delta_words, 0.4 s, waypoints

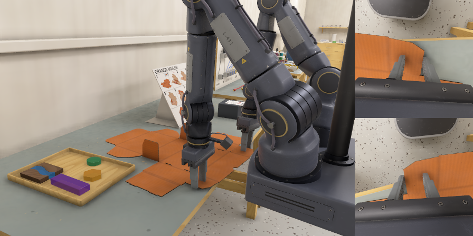R 277 444 1099, -5 100 -8, -59 -9 -80, 36. L 74 443 820, 5 100 7, -58 8 -81, 36. Base. Camera 462, 1 29 96, 100 -2 0

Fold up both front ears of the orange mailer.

R left 9 up 32 near 11 tipleft 1 close 4 L right 9 up 32 away 13 tipaway 1 cw 1 tipright 1 close 4 B500500500
